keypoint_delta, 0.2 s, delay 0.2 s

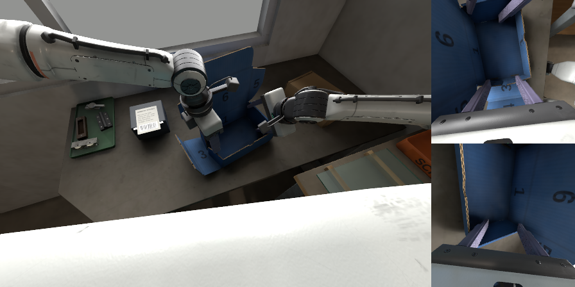R 150 462 397, -21 80 57, -37 -60 71, 83. L -18 437 284, 12 99 9, 50 2 -87, 71. Base. Head -7 59. Camera 1268, 0 85 52, 100 0 0

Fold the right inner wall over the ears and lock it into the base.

R508502509510502486514520489 L499514501501500494496501502 B500500500
